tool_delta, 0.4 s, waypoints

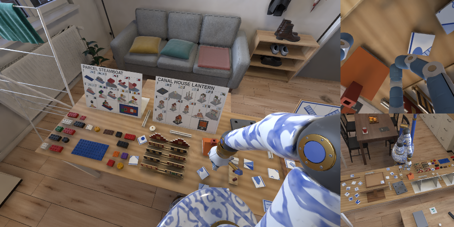R 218 691 206, 2 100 0, -99 2 -14, 40, tips 0 -71 147, 6 2 145, -7 2 146. Base. Head 45 54. Camera 788, 0 81 59, 100 0 0

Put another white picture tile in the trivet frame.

R483623496499498437484t500501500i496499498m504499498 B500500500
